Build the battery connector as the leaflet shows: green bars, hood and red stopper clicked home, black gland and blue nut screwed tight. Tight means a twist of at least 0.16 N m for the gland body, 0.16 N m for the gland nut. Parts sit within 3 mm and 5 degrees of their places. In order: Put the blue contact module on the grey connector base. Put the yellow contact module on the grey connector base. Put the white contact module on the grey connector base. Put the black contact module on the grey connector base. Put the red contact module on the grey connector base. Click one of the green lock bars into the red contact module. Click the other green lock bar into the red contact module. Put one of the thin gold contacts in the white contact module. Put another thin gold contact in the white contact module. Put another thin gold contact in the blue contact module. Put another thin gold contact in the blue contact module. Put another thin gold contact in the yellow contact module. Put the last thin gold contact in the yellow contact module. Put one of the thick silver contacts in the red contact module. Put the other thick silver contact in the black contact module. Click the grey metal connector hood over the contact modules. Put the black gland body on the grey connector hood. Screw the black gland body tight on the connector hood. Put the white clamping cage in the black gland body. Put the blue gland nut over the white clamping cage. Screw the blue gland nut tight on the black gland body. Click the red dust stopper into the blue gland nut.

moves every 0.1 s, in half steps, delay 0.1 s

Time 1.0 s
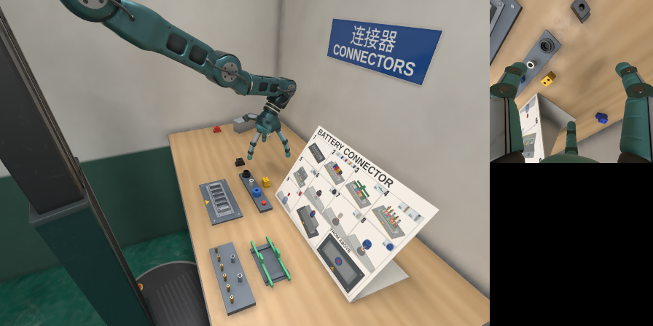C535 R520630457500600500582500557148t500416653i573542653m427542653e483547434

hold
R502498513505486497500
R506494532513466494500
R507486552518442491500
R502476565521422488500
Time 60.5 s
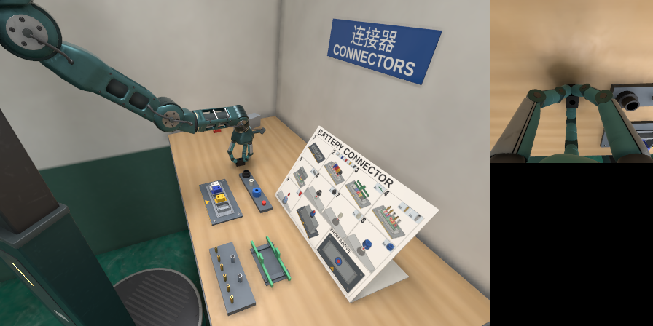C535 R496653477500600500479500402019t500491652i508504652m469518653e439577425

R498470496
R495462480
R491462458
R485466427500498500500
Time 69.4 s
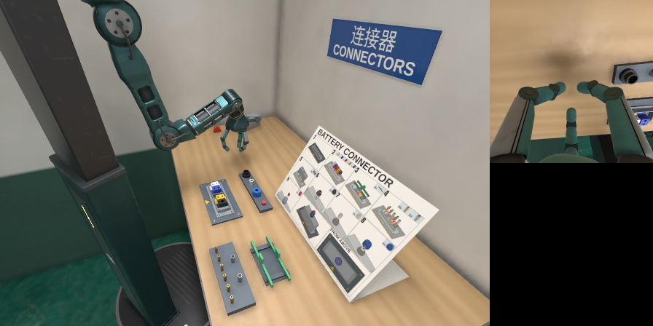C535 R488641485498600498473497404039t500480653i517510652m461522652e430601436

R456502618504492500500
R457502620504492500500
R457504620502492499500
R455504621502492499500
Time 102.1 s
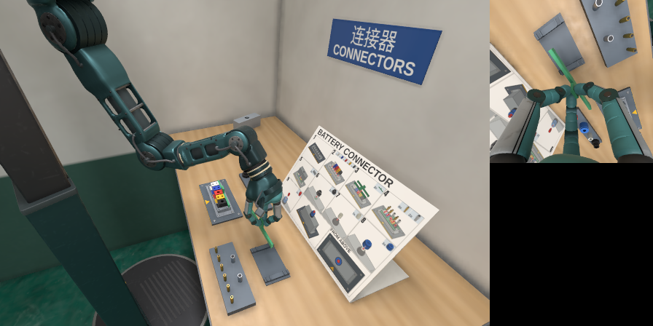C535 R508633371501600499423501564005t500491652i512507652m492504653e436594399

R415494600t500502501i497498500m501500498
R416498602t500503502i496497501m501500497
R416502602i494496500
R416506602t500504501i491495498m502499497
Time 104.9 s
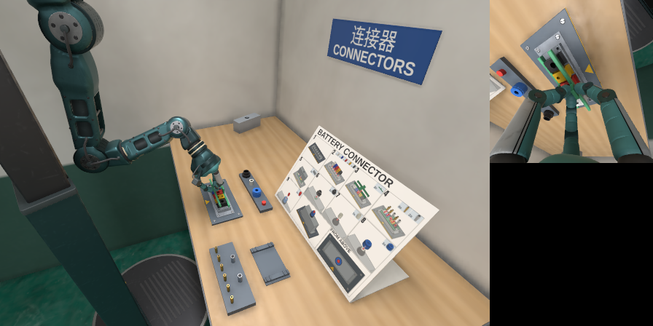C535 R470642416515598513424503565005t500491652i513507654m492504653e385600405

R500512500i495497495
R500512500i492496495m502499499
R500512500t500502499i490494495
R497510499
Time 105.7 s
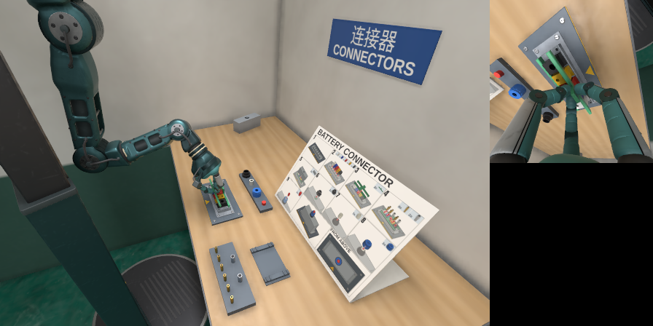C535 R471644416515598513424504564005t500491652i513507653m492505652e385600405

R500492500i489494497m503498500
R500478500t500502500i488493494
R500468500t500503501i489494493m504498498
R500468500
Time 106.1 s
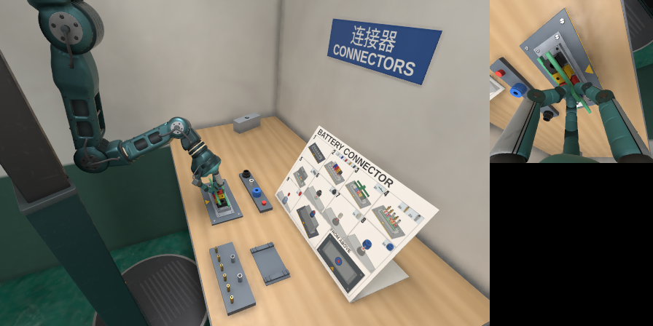C535 R470642416515598512424503565005t500491652i512507655m492504654e386600405

R500480500
R500492500
hold
hold
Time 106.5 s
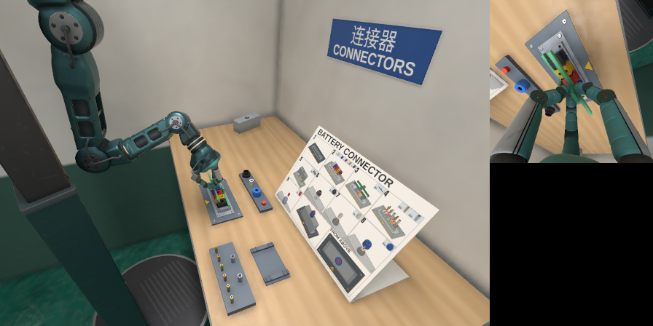C535 R470638416515598512424503564004t500491653i512507655m492504654e387600405

hold
R500488500
R503478496
R520480477499500503500
R541488452498500505500
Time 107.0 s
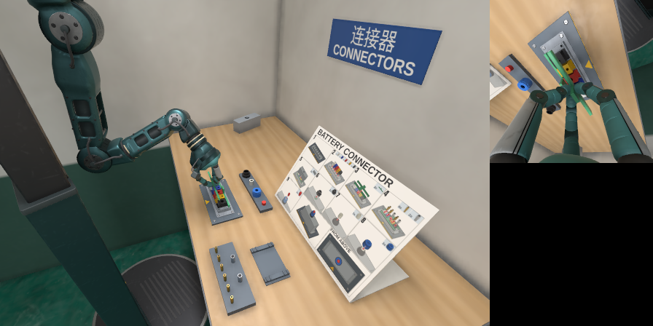C535 R471635415515598512424503564004t500491653i512507655m492504654e387600405

R565496427496500506500
R581502409494500507500
R588506401494500507500
R587508399493500508500
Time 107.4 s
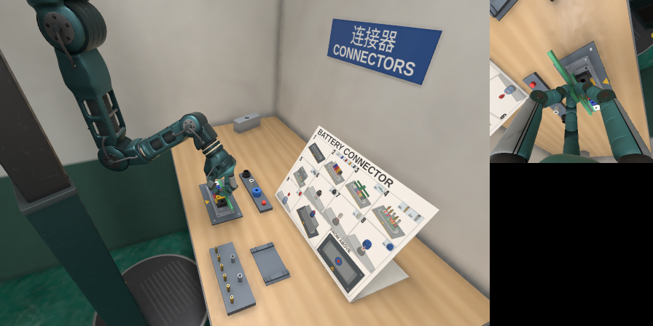C535 R485635399510599510423501564004t500491653i512507655m492504654e401602409

R585510400493500508500
R584512402493500508500
R584516402494500507500
R584520402494500507500
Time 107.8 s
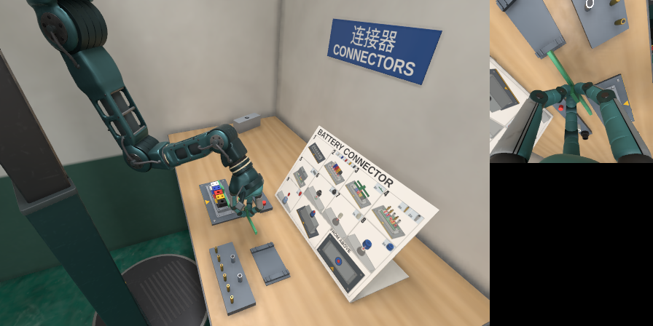C535 R502637378503600506423498564004t500491653i512507655m492504654e423599404

R583528405494500507500
R580532411493502508500
R558532435
R536528463496500502500
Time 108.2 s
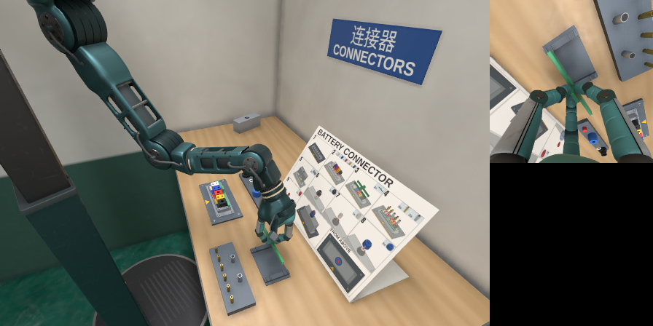C535 R518643358497600503424495565004t500491653i512507655m492504654e443590393

R514522487
R505512497
hold
hold
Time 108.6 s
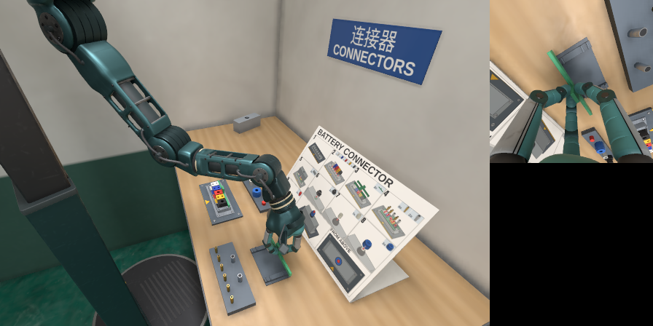C535 R521647355496600502424496565004t500491653i512507655m492504654e449585390

hold
hold
hold
R498504501499500498500
R497508499500500496500
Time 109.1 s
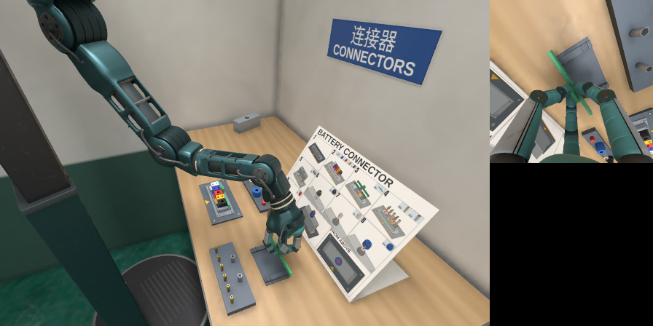C535 R522647355496600502424496565004t500491653i512507655m492504654e449585390

R497510499
R500508500
R500510500
R500512500
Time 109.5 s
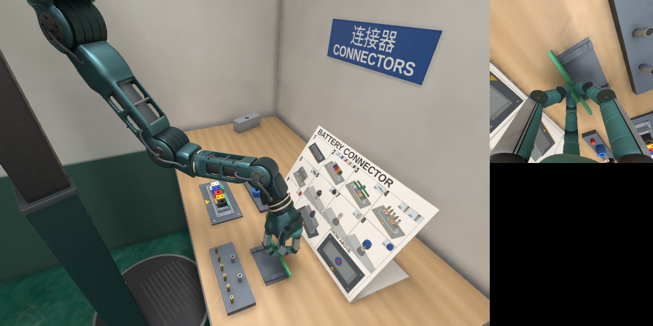C535 R521649355498600502424498565004t500491653i512507655m492504654e448586390

R500512500
R500510500
R500510500
R500508500
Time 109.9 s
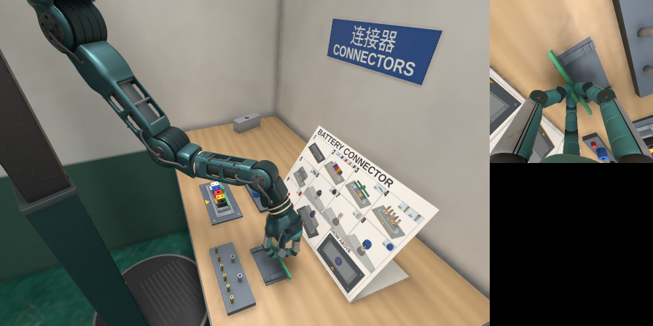C535 R521651355498600502424497565004t500491653i512507655m492504654e448586390

hold
R500504500
hold
hold
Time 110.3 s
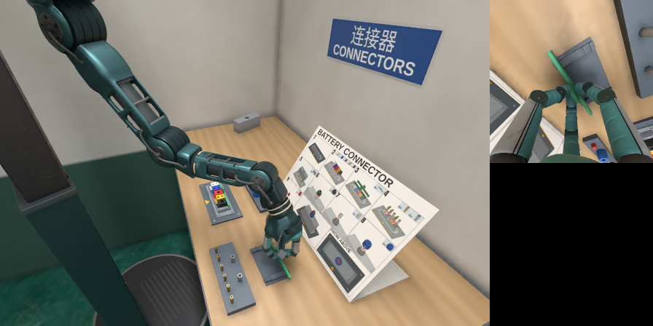C535 R521652355499600502424498565004t500492653i512507655m493504654e448586390

Rt500487500i509505500m492505500
Rt500490498i508505499
Rt500489498i508505499m492505500
Rt500497500i506504500m495503500
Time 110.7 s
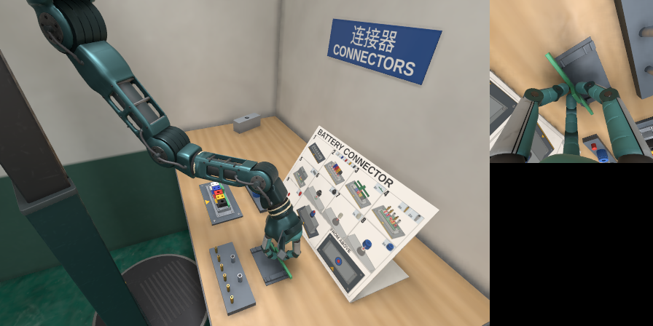C535 R521652355498600502424497565016t500483653i517510654m488507653e448586390

Rt500501501i502501500m499500500
Rt500503501m501499500
Rt500503500i499499499m502499499
Rt500502500
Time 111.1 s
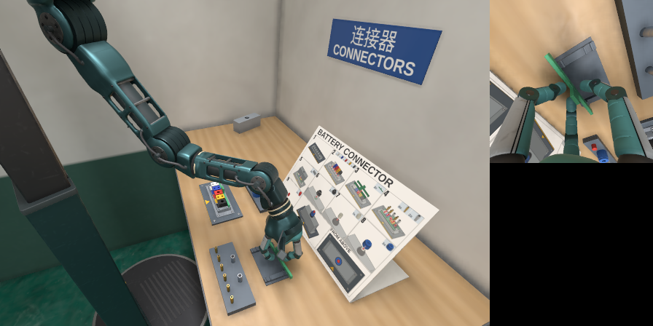C535 R521652355498600502424497565024t500482653i521512654m485509653e448586390

hold
hold
R500496504496494497500
R500490509496490495500
R500488509496492497500
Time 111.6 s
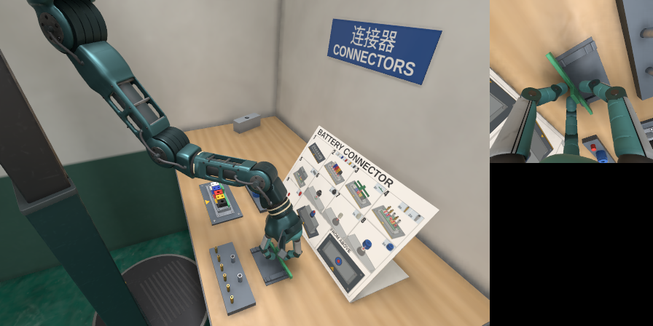C535 R522652355500600500422499563020t500484653i520512653m486508652e448586390

R500488504
R501492502
hold
R500500500
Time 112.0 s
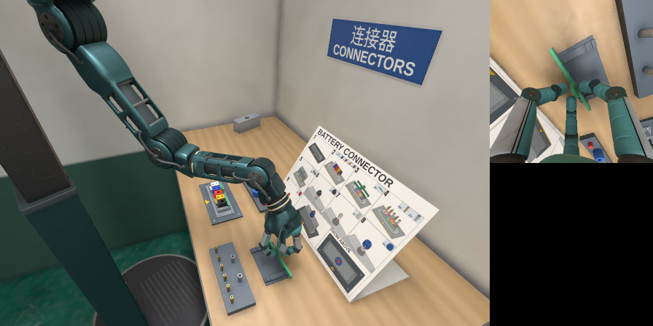C535 R522650356500600499421501561020t500484653i520512653m486508652e446588392

hold
hold
Rt500508500i490494500m507496500
hold
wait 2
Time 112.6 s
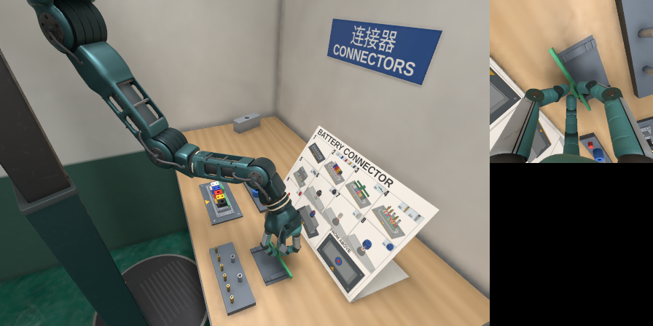C535 R522650356500600500421500561009t500489653i514508653m490506653e446587392

Rt500503499i494497498m503498499
Rt500504498i492495496m504498498
Rt500504497i489494495m505497498
Rt500505496i488493493m505497497
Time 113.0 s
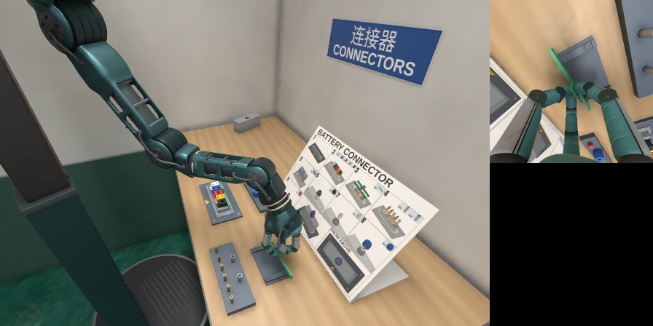C535 R522650356500600500421500561006t500491653i513507654m492505653e446587392

Ri486492493m506497497
Ri485491491m506496496
hold
hold
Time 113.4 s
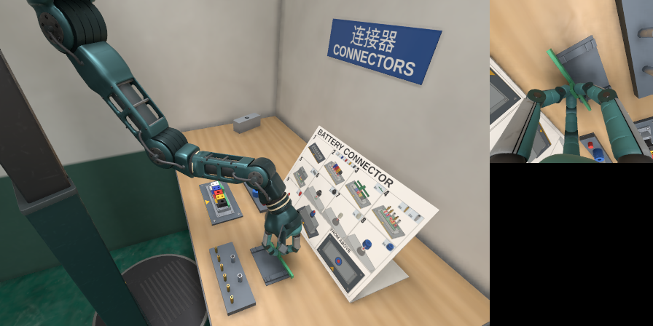C535 R521650356500600500421500561004t500491652i512507653m493504653e446587392

R500486500
R500470500
R500452500
R497444504t500501501i498499499m501500500
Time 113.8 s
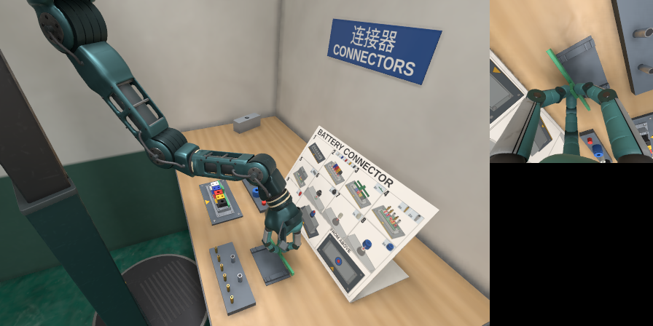C535 R522646356500600500421500561004t500491652i512507653m493504652e446588392

R483448521t500501502i497498498
R463460544t500502502i495497497
R438472569503502501500t500503501i492496496m502499499
R422478588503504501500t500504499i490494495m503498499
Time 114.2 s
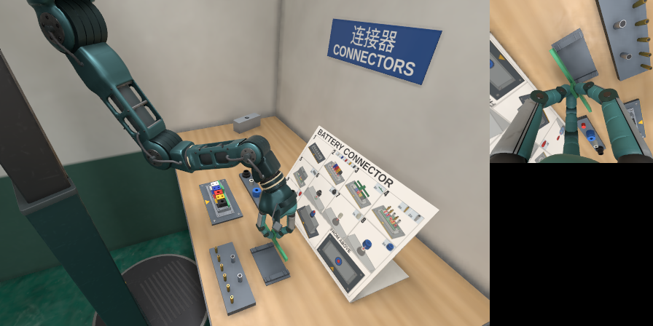C535 R517636362501600500421501561006t500491654i513507653m492505653e443590394

R416486598t500504497i488493494m504498498
R415490600502502504500
R415494600504504503500
R415498600t500500498i497498499m501499499
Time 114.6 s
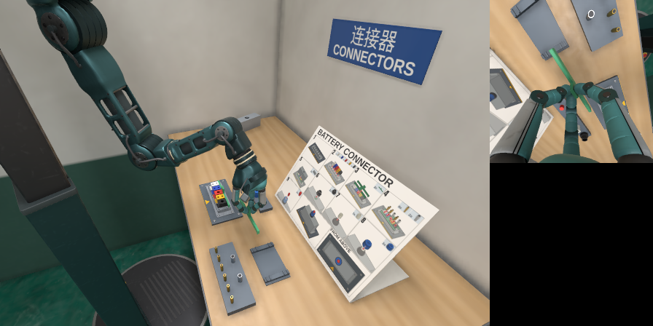C535 R499632382500600501422500563004t500492653i512507653m492505653e427598404

R415502600504502503500t500500497i495497498m502499499
R415506600504502503500t500501496i494496497m502499498
R417514599504504503500i491495496m503498498
R420522593t500503499i489494495
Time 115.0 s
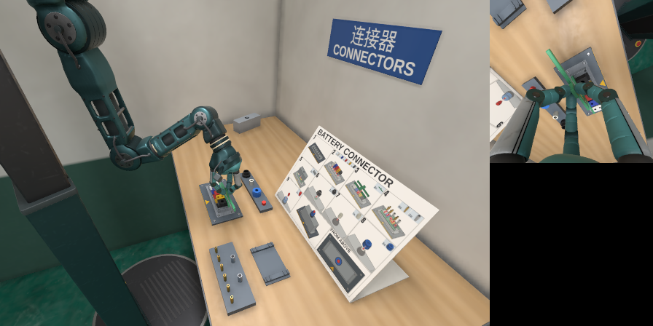C535 R482633403500600502423498564005t500491651i513507654m492504652e410601409

R440526569t500504501i488493493m504498498
R464526541
R485520520
R495512509t500501500i497498498m501499500
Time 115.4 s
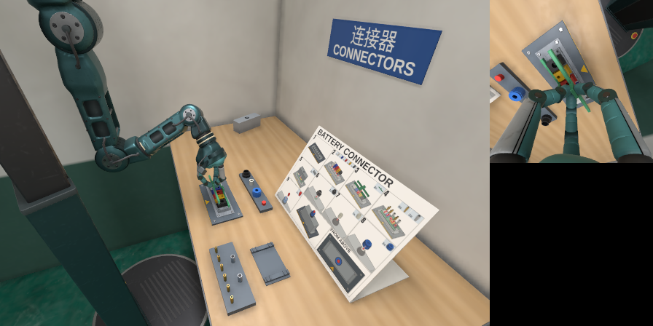C535 R471638416499600503424498565004t500491653i512507653m492505652e398601408

R499506503t500501500i496498497
Ri494497497m502499500
Ri491495496m503498500
Rt500502499i489494495m504498499
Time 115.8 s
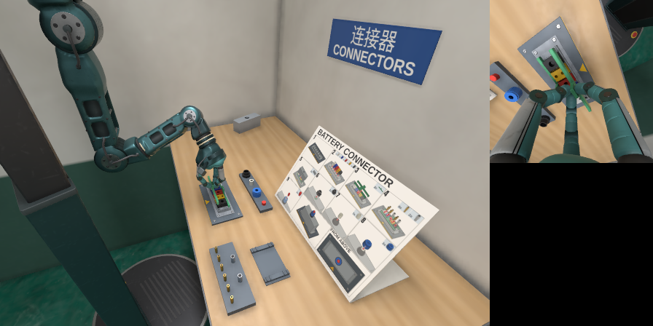C535 R470639417499600503424497565006t500491653i513507653m492505653e398601408

Rt500503498i487493494m505497498
hold
R500500500500502500500
Rt500501500i497498499m501500498
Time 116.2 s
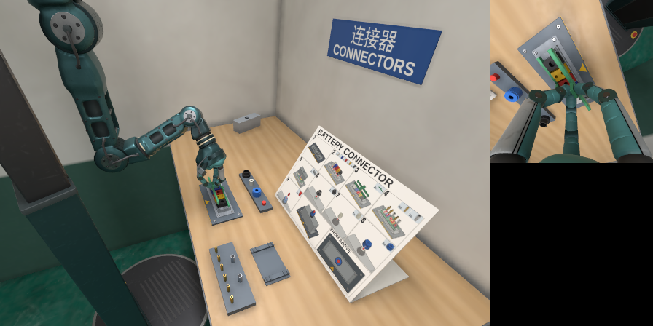C535 R470639417499600503424497565005t500491653i512507653m492504654e398601408

Ri496498497m500500497
R500502500t500502499i494497496m499501497
R497506499503498496500t500503498i492495494m501500497
R496512497506498495500i490494494m502499498
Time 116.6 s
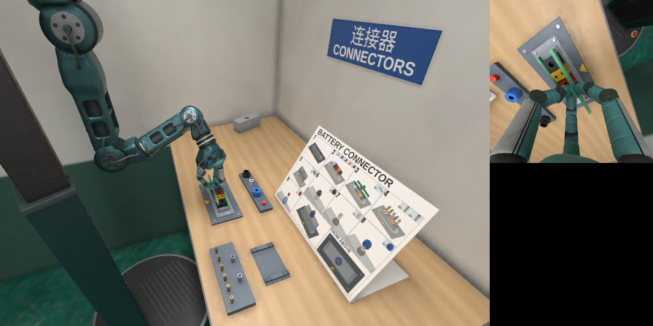C535 R470639417499600503425497566006t500491653i513507653m491505651e398601408

R496516497t500503498i488493493m504498500
R497518499
R501516502
R504512503499500498500
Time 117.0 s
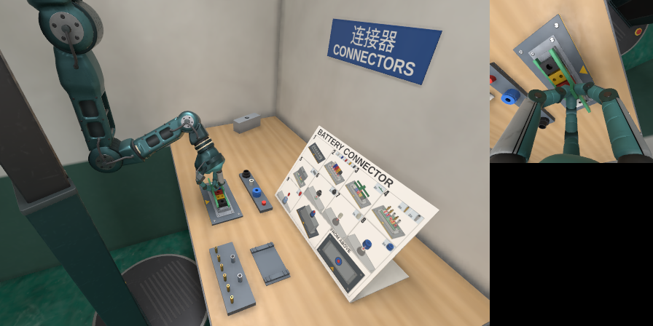C535 R470642416501600506424497565005t500491652i512507652m492505652e394601407

R504508500t500500501i497498500m501499500
R502506499t500501501i495497500m502499500
R500506500i494496500m503498500
R500508500t500502500i491495498m504498500
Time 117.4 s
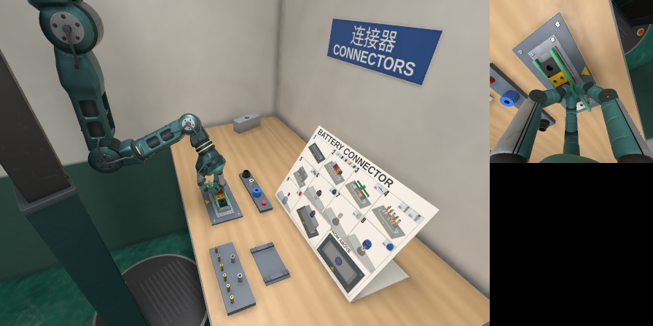C535 R470644416502600506424498565006t500491653i513507654m492505653e394601407

R500508500t500503499i489494495m504497499
R500508500t500504497i488493492m505497497
R500506500
Rt500501499i498499497m501500498
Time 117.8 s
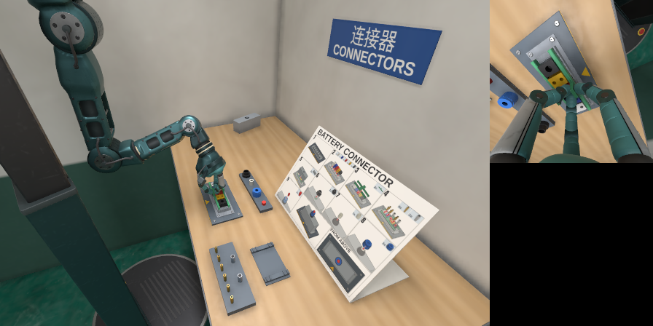C535 R470646417502600506424498565004t500491653i512507654m492504654e394601407

Rt500501498i497498496m501500497
Ri495497496
Rt500503500i498499499m501500500
Rt500505498i493496497m506496497
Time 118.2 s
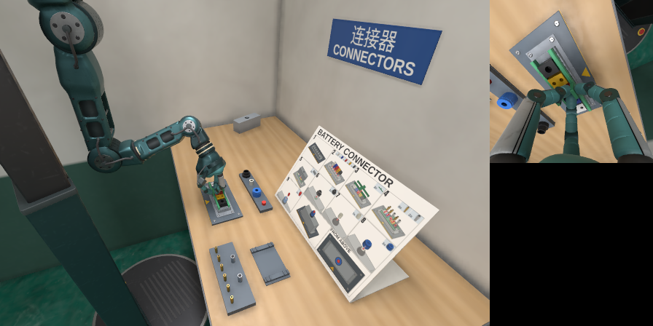C535 R470646417502600506424498565006t500491652i513508652m492505652e394601406

Rt500514492i480489488m519489488
Rt500522485i470483478m528484477
Rt500518488i474485481m524486481
Rt500518488i474485481
Rm524486481
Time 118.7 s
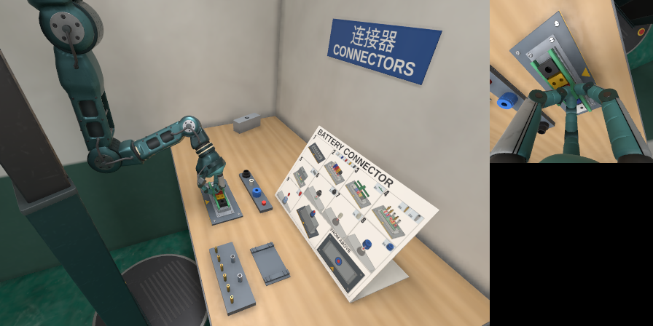C535 R470646416502600506424498565001t500494651i512507652m494503651e394601406

Rt500519488i473484480m524486480
R500502500t500519487i473484479
R500506500t500520487i472484479m525485479
R500510500i471484478m526485478
R500512500t500522485i470483476m527484476
R500518500t500523484i468482474m529483474
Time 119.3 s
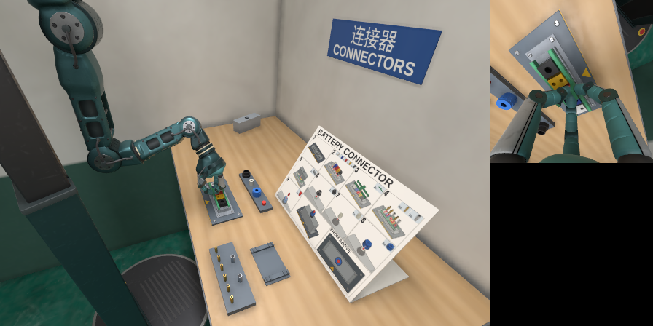C535 R470647417502600506424498565001t500494651i512507652m494503651e394601406

R500522500
R500524500
R498526501
R498524501
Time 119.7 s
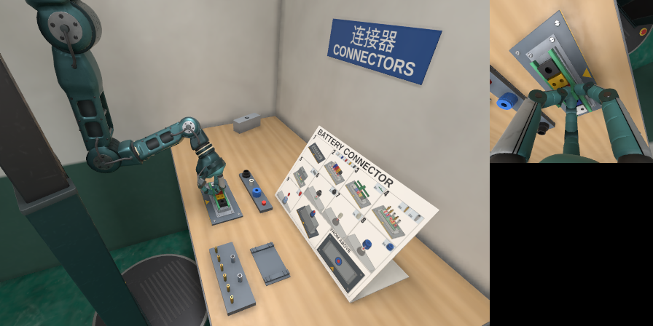C535 R471647417503600505424499565000t500494650i512507652m494503651e394601406

R498516501
R498508501
R500504500
R500500500
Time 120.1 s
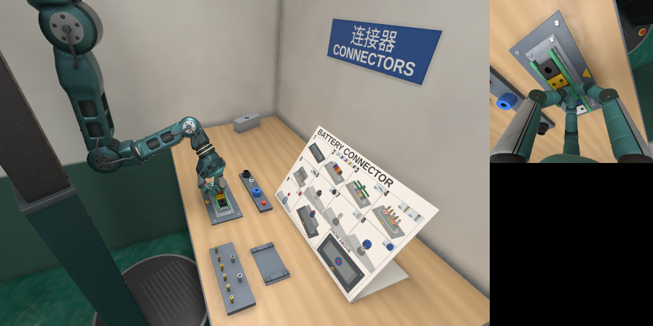C535 R470647417502600505424498565000t500494650i512507652m495503651e394601406

hold
R500500500
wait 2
R500496500t500520487i471483478m526485478
R500494500t500507494i484491489m512493490
Rt500491500i500500498m494503499
Rt500486502i506503501m488507502
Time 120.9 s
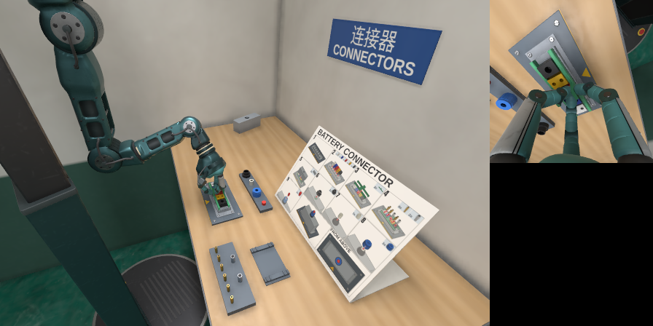C535 R470647417502600506424498565001t500493651i512507652m494503651e394601406

Rt500485503i506504501m486508503
Ri506503501m488507503
Rt500497501i503502501m496502501
R500500500t500501500i501500500
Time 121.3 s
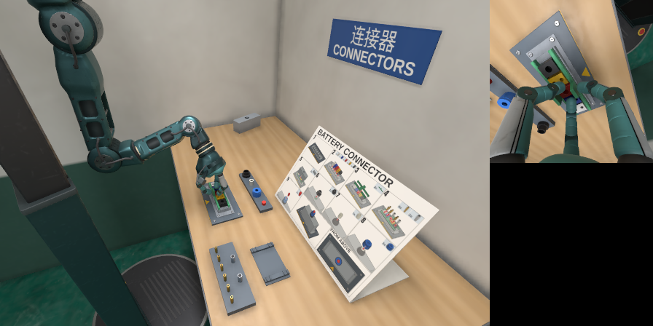C535 R470646417502600506424498565026t500478653i518510653m482511653e394601407

Rt500504500i497498500m503498500
R497492499t500506500i495497500m505497500
R498484501t500506500i495497500m505497500
R500474500t500505498i495497498m506497498
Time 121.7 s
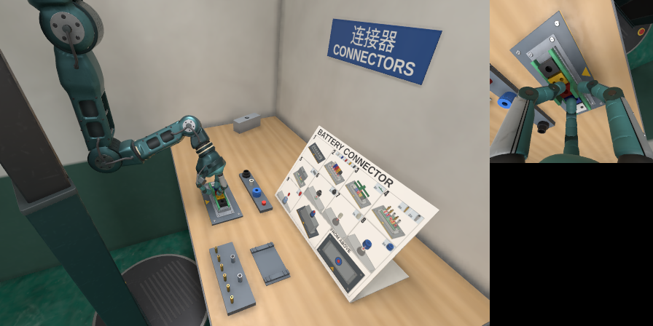C535 R470645417502600506424498565022t500481653i517510653m483510653e394601407

R503470496500502500500t500512494i485491491m515491491
R505474473501512502500t500501500i499500500m501499500
R506484446499526503500t500497502
R510492418497542504500
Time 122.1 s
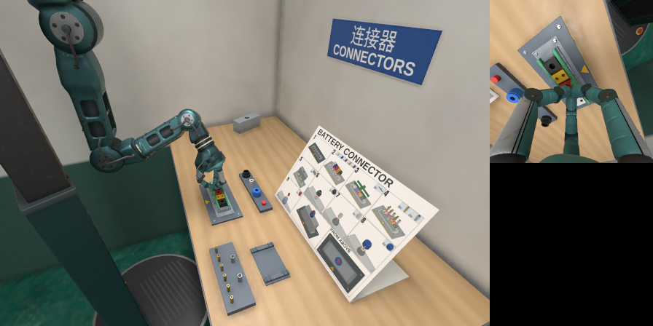C535 R471640415502600506426497567001t500490650i507504649m493504649e395601407

R512496399497554504500
R514500389497558504500
R515504387495558504500
R513508388495558504500
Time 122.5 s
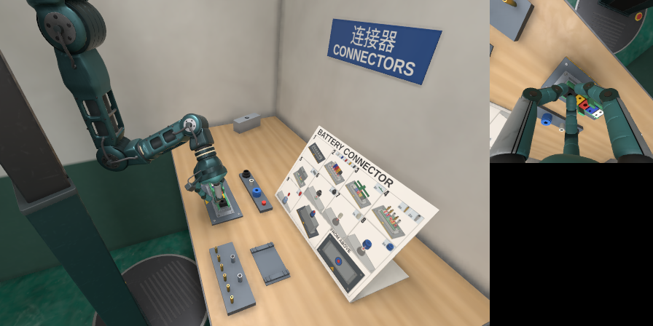C535 R473639395501600505454497589013t500485653i513507652m488507652e401602409

R513510388495558503500
R513514388495560503500
R514516394495556503500
R511518420496542500500
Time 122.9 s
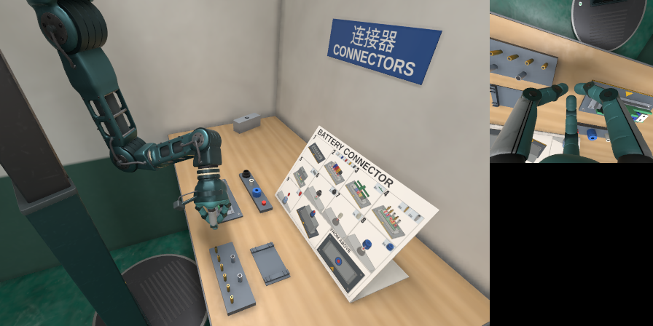C535 R475641371500600502495498600013t500485653i513507652m487507653e413601406

R507518450496526500500
R502514477498512501500
R500508491498506501500
hold
